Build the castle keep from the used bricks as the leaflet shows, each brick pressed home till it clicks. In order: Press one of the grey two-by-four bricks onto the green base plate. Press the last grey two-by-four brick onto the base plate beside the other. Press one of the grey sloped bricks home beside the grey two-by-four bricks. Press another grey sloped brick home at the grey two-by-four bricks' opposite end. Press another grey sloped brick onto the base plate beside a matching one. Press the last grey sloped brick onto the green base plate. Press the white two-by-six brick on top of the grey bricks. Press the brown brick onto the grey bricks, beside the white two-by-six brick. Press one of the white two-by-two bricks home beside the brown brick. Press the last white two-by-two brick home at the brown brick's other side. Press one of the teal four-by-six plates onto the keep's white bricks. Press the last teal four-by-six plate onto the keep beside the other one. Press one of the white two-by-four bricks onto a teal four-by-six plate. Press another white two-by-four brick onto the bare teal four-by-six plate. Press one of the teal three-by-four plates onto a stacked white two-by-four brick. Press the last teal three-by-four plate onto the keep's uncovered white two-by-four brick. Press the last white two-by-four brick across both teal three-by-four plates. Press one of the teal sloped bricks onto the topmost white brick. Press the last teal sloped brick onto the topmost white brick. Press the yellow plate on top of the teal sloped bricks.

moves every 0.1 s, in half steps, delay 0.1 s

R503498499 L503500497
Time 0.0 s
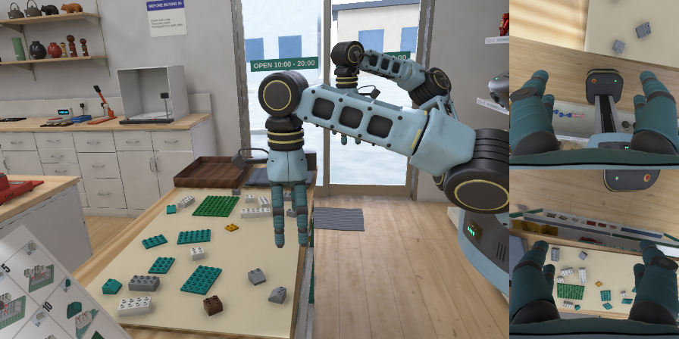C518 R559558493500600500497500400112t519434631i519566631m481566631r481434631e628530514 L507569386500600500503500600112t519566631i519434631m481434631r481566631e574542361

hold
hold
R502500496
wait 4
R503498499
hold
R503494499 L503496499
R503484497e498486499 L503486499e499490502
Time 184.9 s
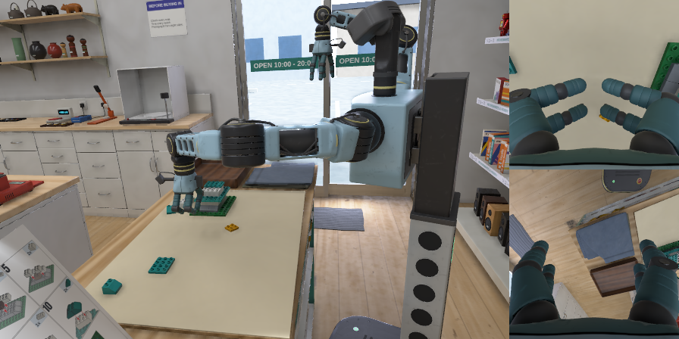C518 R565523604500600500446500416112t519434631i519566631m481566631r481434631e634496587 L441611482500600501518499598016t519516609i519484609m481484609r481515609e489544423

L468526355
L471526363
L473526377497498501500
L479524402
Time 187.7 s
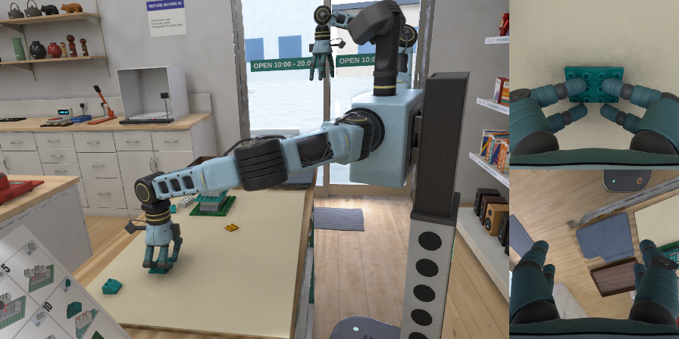C518 R565523603500600500446500416112t519434631i519566631m481566631r481434631e634495587 L432627443500600500515500599016t519516609i519484609m481484609r481516609e497550408

hold
Lt500495500i500505500m500505500
Lt500499498i500502498m500501499r500500499
Lt500497497i500506496m500502498r500498498
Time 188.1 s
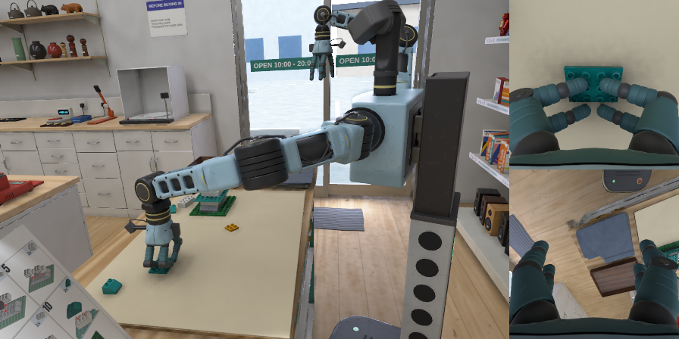C518 R565523604500600500446500416112t519434631i519566631m481566631r481434631e634495587 L432626443500600500515500599012t519513610i519485610m481489609r481511609e497550408

Lt500495495i500509493m500505495r500495495
hold
Lt500494496i500509494m500504497r500495497
Lm500502499r500498499
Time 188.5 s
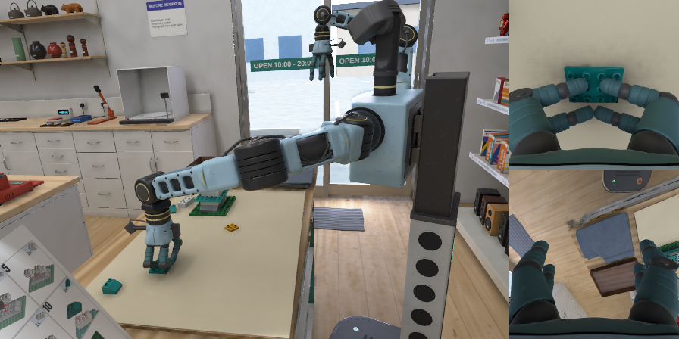C518 R565523603500600500446500416112t519434631i519566631m481566631r481434631e634495587 L432627443500600500515500599012t519514609i519486609m481493605r481507604e497550408

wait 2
L503490499
L503480503500502500500
L506468520502512501500
L513462543500524500500
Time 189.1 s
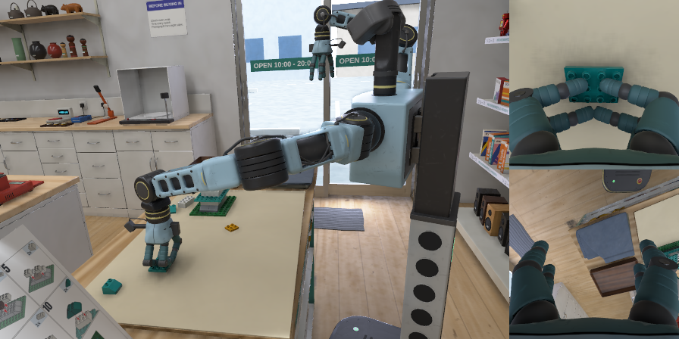C518 R564523603500600500446500416112t519434631i519566631m481566631r481434631e634495587 L432625443500600500515500599012t519514609i519486609m481493605r481507605e497550408

L520458575500542500500
L527458603500558500500
L534458626500570500500
L538458638500578500500
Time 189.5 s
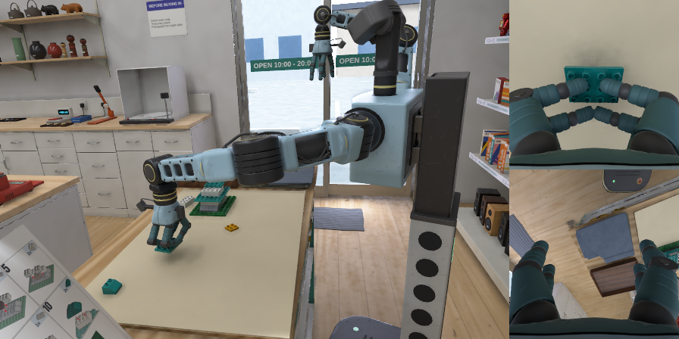C518 R564523603500600500446500416112t519434631i519566631m481566631r481434631e634495587 L435618457499600500541500591012t519514609i519486609m481493605r481507605e496548410

L539458646500580500500e465474567
L539458646500582500500
L539460646502582501500
L539464646503582499500
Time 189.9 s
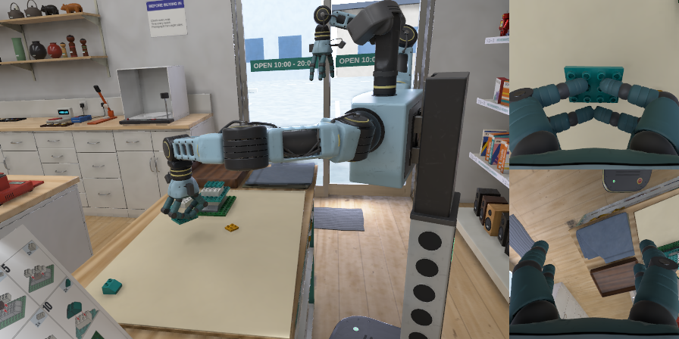C518 R564523604500600500446500416112t519434631i519566631m481566631r481434631e634495587 L442610485499600500583501556012t519514609i519486609m481493605r481507605e488543425

L539466646503582499500
L539468644502582501500
L537472636502576501500
L534478622502568501500
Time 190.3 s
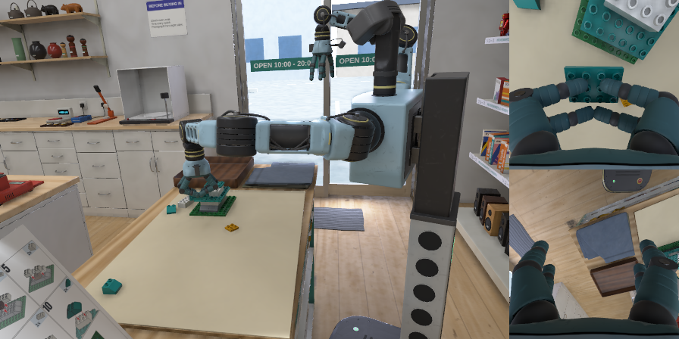C518 R565523604500600500446500416112t519434631i519566631m481566631r481434631e634495587 L449604511499600500600501509012t519514609i519486609m481493605r481507605e484541443

L526488596502554501500
L519498568502540501500
L511508538502524501500
L506512516
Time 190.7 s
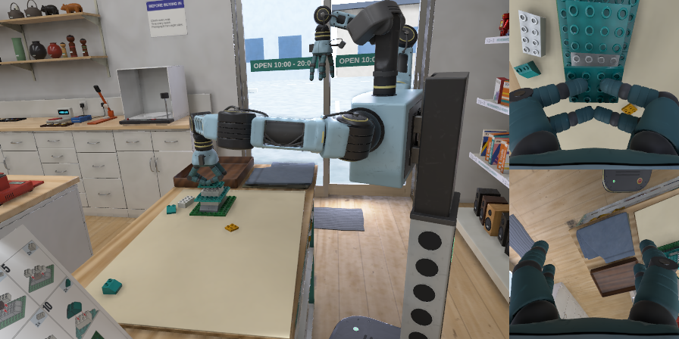C518 R565523604500600500446500416112t519434631i519566631m481566631r481434631e634495587 L452603524500600500599501483012t519514609i519486609m481493605r481507605e484542453

hold
hold
hold
hold
hold
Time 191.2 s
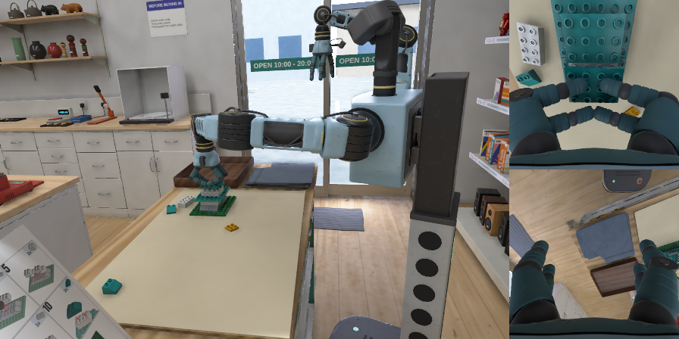C518 R565523604500600500446500416112t519434631i519566631m481566631r481434631e634495587 L452605526499600501598501480012t519514609i519486609m481493605r481507605e484542455

hold
L500498496
hold
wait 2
L503506499
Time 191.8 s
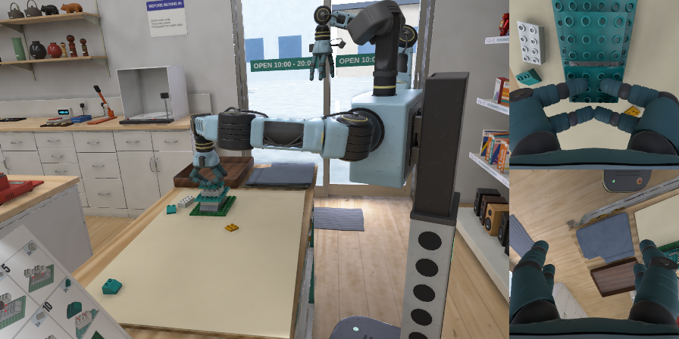C518 R565523604500600500446500416112t519434631i519566631m481566631r481434631e634495587 L452605525499600501598501480012t519514609i519486609m481493605r481507605e484542455

L503512499497500501500
L502514501
L502512501
L502508501
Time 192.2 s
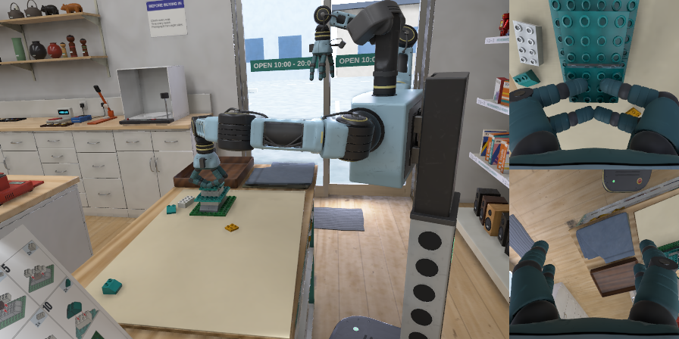C518 R565523604500600500446500416112t519434631i519566631m481566631r481434631e634495587 L452607525499600500598501480012t519514609i519486609m481493605r481507605e484543456

L501506498
L501506498
L501508498501498498500
L501510498
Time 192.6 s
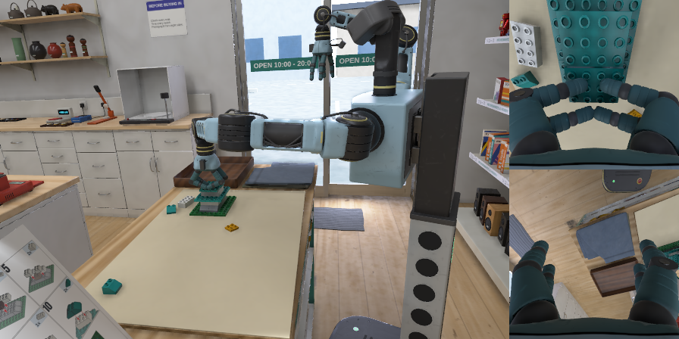C518 R565523604500600500446500416112t519434631i519566631m481566631r481434631e634495587 L452608526499600500598501480012t519514609i519486609m481493605r481507605e484544456

L502514496
L502520496
L502526496e499506506
L502530496e500502509
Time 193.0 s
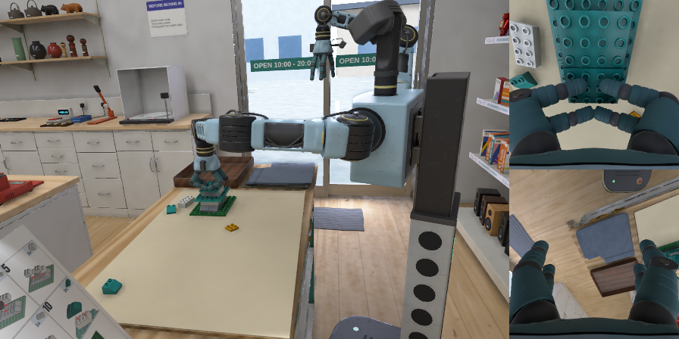C518 R565523604500600500446500416112t519434631i519566631m481566631r481434631e634495587 L452609526500600501598501481012t519513608i519485608m481493605r481507605e484544456

L502530496e500506504
L502526496
hold
hold
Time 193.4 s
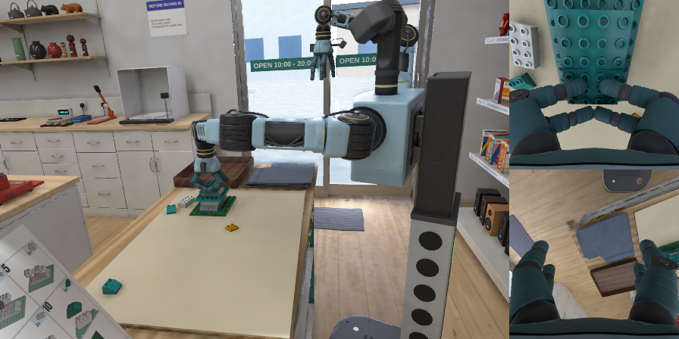C518 R565523604500600500446500416112t519434631i519566631m481566631r481434631e634495587 L452610526499600502598501481012t519513607i519484607m481493605r481507605e484544456

hold
L499510497
L499496497t500496499i500508498m500501500r500499500
L499494497t500499500i500503499
L501494498t500501499i500498499m500499500r500501500
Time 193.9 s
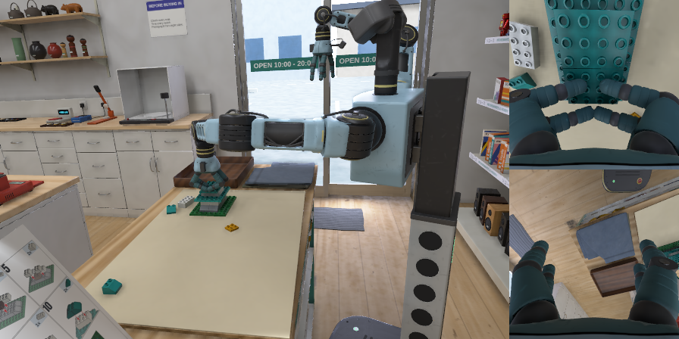C518 R565523604500600500446500416112t519434631i519566631m481566631r481434631e634495587 L452610526500600501598500481012t519513608i519485608m481493605r481507605e484544456

Lm500498500r500502500
hold
Lt500500501i500500501m500495501r500505501
Lt500504502i500498502m500491503r500509503
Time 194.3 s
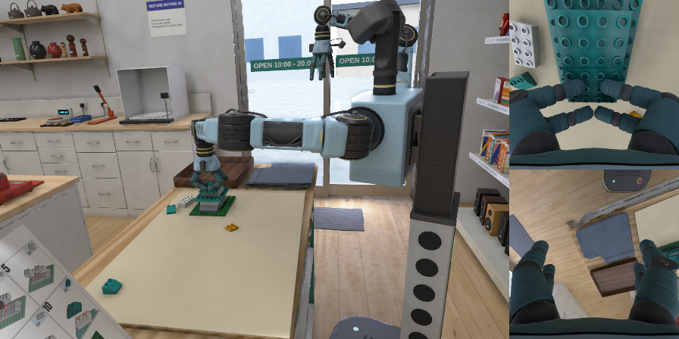C518 R565523604500600500446500416112t519434631i519566631m481566631r481434631e635495587 L452609526500600500598500481015t519514606i519483606m481491605r481508605e484543456

L501498498t500505502m500491503r500509503
L501494498
L501490498t500503501m500496501r500504501
L503488499
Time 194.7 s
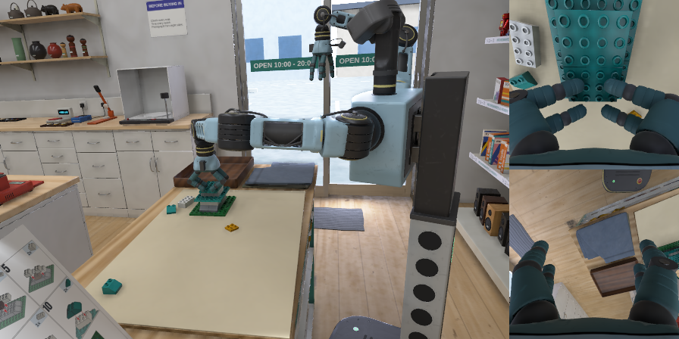C518 R565523604500600500446500416112t519434631i519566631m481566631r481434631e635495587 L452608526500600500598500481021t519518608i519482608m481483608r481517608e484543456

L503490499i500499501r500502501
Lm500499501
L501498498
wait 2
L501486498
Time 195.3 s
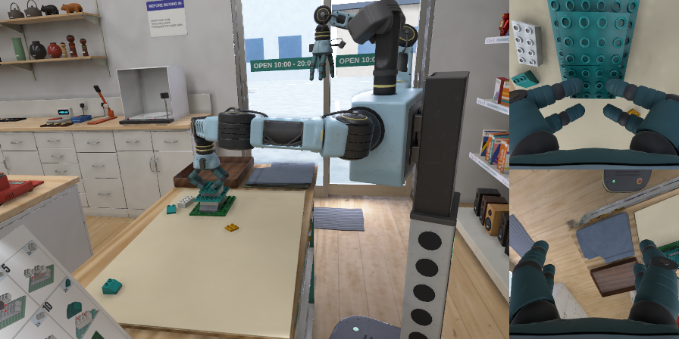C518 R565523604500600500446500416112t519434631i519566631m481566631r481434631e635495587 L452607526500600500598500481022t519519609i519481609m481481609r481519609e484543456

L501472498
L501460498
L503460499
L503472499
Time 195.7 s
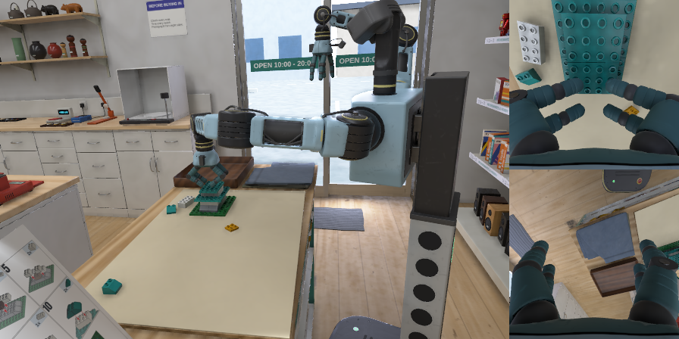C518 R565523604500600500446500416112t519434631i519566631m481566631r481434631e635495587 L452603526500600500598500481022t519519609i519481609m481481609r481519609e484541456

hold
hold
L501498498
hold
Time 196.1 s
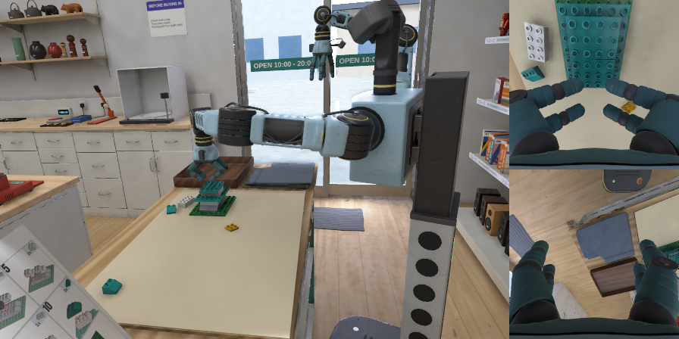C518 R565523604500600500446500416112t519434631i519566631m481566631r481434631e635495587 L452600526500600500598500481022t519519609i519481609m481481609r481519609e484540456

B500500499
B499501492
B497503480
B494506465
B492508452
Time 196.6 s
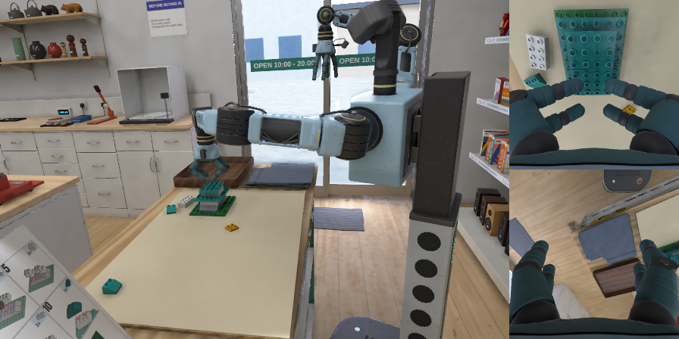C518 R569523604500600500443500418112t519434631i519566631m481566631r481434631e637495585 L454600531500600500597500477022t519519609i519481609m481481609r481519609e483540458

B491510442
L502498496 B490511434
B489512429
B489512428
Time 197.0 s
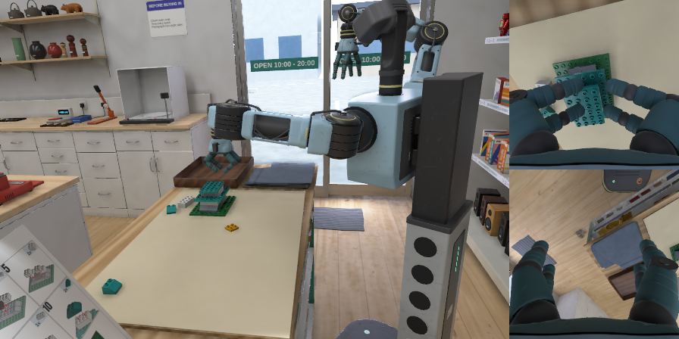C518 R592523601500600500429500430112t519434631i519566631m481566631r481434631e654495571 L465600550500600500592500460022t519519609i519481609m481481609r481519609e480540473

B489512429
B489512433
B490510441
B492508451
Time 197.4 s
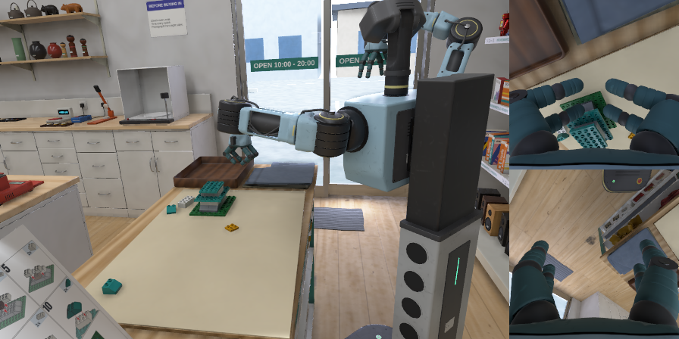C518 R619523592500600500415500448112t519434631i519566631m481566631r481434631e674495546 L483600571500600500580500440022t519519609i519481609m481481609r481519609e481540495

B495506463
B497504477
hold
hold
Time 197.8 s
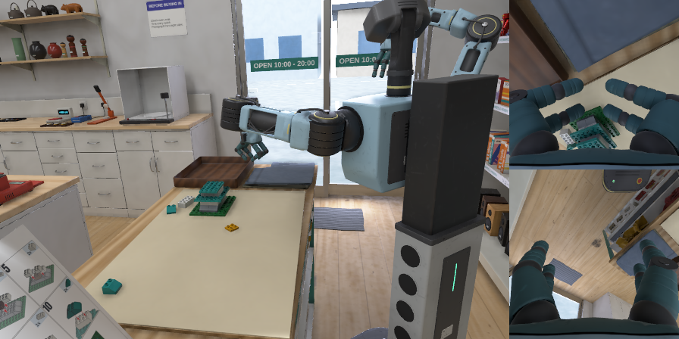C518 R627523588500600500411500455112t519434631i519566631m481566631r481434631e678495538 L490600578500600500575500434022t519519609i519481609m481481609r481519609e482540501

hold
hold
L500498496500498500500t500499500i500501500m500501500r500499500
L489500491500488500500i500502499m500502499r500498499
L473502481500476500500t500497499i500505498m500505498r500496498
